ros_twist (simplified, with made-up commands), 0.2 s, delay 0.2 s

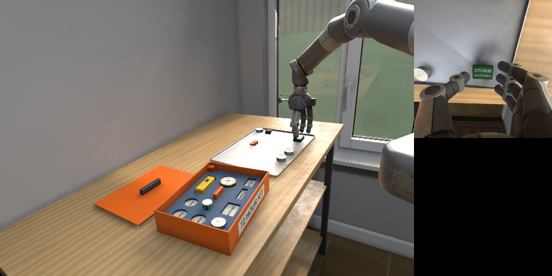R 758 -224 51, 0 0 -100, 48 -88 0, 58, tips 0 -41 176, 30 40 178, 0 40 179, -30 40 178. Base. Camera -116 608 484, 86 -37 -35, -42 -90 -9

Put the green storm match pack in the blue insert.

twist: {linear: {x: 0.000, y: 0.001, z: -0.029}, angular: {x: 0.00, y: 0.00, z: 0.00}}
gripper: {position: 0.058}
thumb: {thumb_x: 0.000, thumb_y: 0.000, thumb_z: 0.000}
index: {index_x: 0.000, index_y: 0.000, index_z: 0.000}
middle: {middle_x: 0.000, middle_y: 0.000, middle_z: 0.000}
ring: {ring_x: 0.000, ring_y: 0.000, ring_z: 0.000}
cmd_vel: {linear: {x: 0.000, y: 0.000}, angular: {z: 0.00}}
